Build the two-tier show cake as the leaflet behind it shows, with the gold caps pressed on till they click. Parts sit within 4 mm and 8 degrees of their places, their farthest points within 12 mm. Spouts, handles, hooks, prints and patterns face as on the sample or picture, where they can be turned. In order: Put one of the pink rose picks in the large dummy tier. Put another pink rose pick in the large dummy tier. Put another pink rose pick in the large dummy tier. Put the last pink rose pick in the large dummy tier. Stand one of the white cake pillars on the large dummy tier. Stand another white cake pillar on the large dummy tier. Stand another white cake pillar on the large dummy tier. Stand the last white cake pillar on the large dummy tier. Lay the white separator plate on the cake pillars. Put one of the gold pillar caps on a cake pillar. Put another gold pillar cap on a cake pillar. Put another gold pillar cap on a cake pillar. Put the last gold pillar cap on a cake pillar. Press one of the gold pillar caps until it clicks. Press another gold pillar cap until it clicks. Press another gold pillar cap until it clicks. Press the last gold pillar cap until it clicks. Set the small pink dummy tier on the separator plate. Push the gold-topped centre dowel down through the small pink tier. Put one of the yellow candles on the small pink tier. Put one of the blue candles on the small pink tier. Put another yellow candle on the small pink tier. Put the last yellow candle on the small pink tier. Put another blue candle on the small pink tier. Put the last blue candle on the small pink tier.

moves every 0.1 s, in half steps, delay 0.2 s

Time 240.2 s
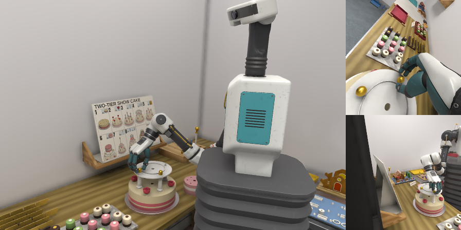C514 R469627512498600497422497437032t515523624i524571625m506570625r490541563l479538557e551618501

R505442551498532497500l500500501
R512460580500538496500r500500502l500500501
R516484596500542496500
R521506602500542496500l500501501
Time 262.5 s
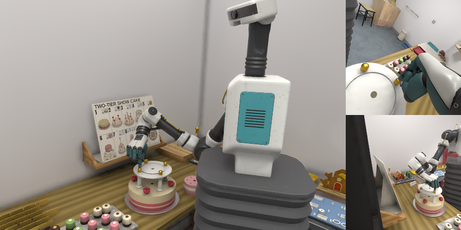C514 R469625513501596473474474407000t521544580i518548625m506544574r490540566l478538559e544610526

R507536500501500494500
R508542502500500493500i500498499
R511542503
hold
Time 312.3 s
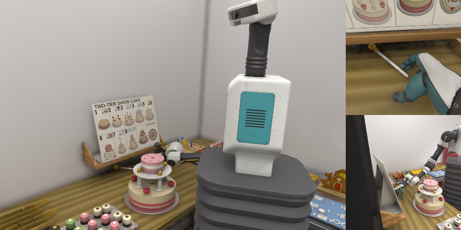C514 R469668589446582482464497593064t515506624i524582625m506588625r490541566l478539560e574613531

R494500506501512506500t500505500i500495500m500495500
R494500506502510503500t500505500i500495500m500495500
R494500506502510503500t500505500i500496500m500495500
R493500504502508503500t500504500i500496500m500495500
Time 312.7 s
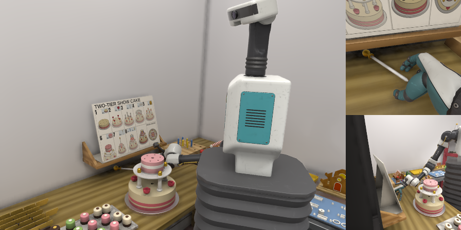C514 R468668591441580487471495596052t515512624i524576625m506582625r490541566l478539560e571614530

R497502502502506503500t500504500i500496500m500495500
R498502501504504502500t500504500i500496500m500496500
R499502498506502501500t500504500i500496500m500496500
R499500498t500504500i500496500m500496500
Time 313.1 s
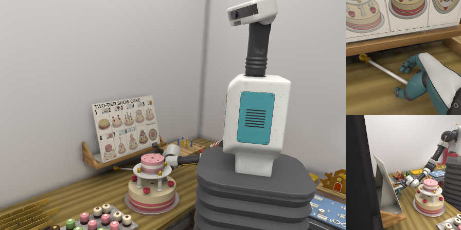C514 R466668593439579490476493597042t515517624i524571625m506576625r490541566l478539560e569614529

R499500498504500500500t500504500i500496500m500496500
R499502498506500499500t500504500i500496500m500496500
R499502498t500504500i500496500m500496500
R501502497504500500500t500504500i500496500m500496500
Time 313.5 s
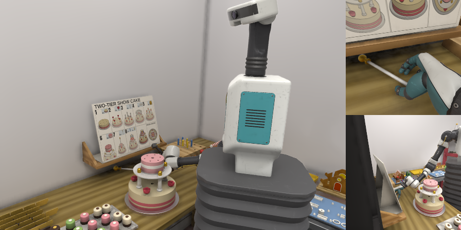C514 R466668593439579493476490597033t515521624i524566625m506571625r490541566l478539560e568614528

R500502500504500500500t499504500i500496500m500496500
R499504498507500500500t499504500i500496500m500496500
R499504498t499505500i500496500m500496500
R501506497504498500500t499505500i500496500m500496500
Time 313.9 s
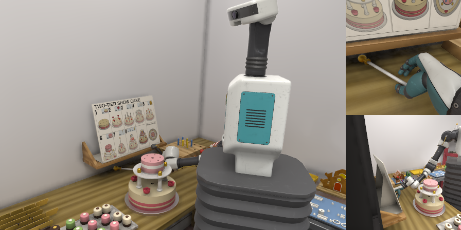C514 R465668594439579496476487596024t516525624i524562625m506566625r490541566l478539560e567614528

Rt499505500i500495500m500496500
R503506498502500499500t498505500i500495500m500496500
Rt498505500i500495500m500496500
Rt499505500i500495500m500496500
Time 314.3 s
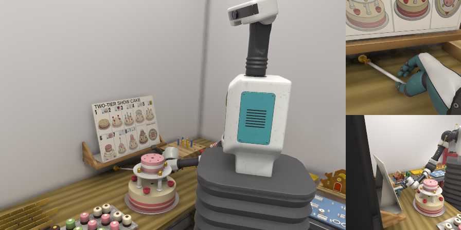C514 R465668594439579497475485596015t517530624i524557625m506563625r490541566l478539560e567614528

R503508493t499505500i500495500m500495500
Rt499505500i500497500
R503508493t500505500m499500500
Rt500505498i499497499m499498499
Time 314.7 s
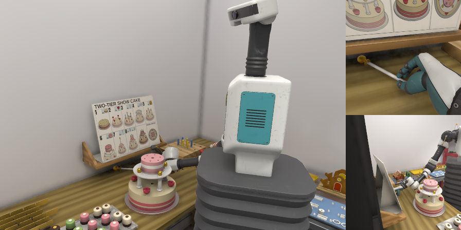C514 R465668594439579498476484596006t515535625i524552626m507561625r490541566l478539560e567614528

Rt501509496i498495498m499496498r500500497l501501498
Rt501513495i498493497m500493498
Rt500505498i499496498m500496499r500500497l501501497
Rt500502499m500499500r500500497
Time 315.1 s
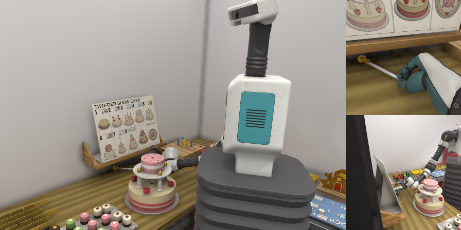C514 R465668594439579497476485596000t516541623i524551626m506558624r490541564l479539558e567614528

R509508495l500500498
R517508497r500501498l500500498
R527508498499502498500
R532508499
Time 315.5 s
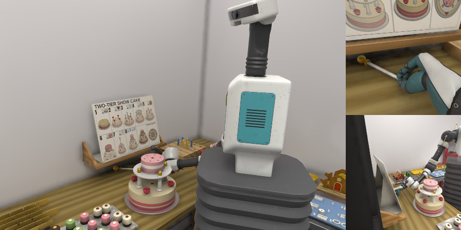C514 R465668594439579497476485596000t516540623i524551625m506558624r490541561l479540555e568614528

R539506499499504498500
R545506501499504498500
R552506501500506500500
R555506501
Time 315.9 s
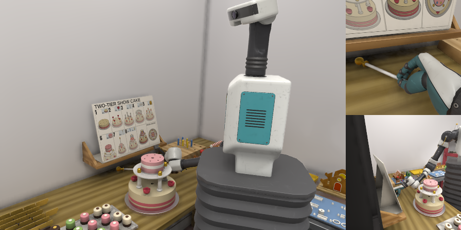C514 R471668595439579498478485596000t516540623i524551625m506558624r490542561l479540555e573614529

R559506501499506498500
R559506501499506498500
R559506501499506498500
R558506499
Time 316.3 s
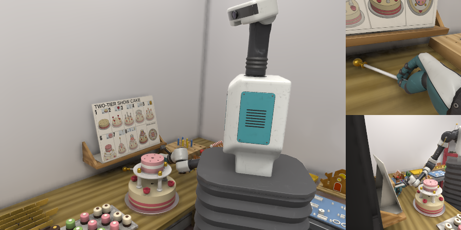C514 R481668596439579500481485597000t516540623i524550625m506558624r490542561l479540555e583612531

R560506498499506498500
R562506497
R561506496500506500500
R561506496502506499500
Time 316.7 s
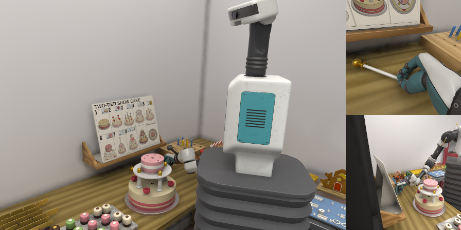C514 R491668596439579502484485598000t516540623i524550625m506558624r490542561l479540555e592609534

R560506494499506498500
R560504494499506498500
R559504492499506498500
R559504492
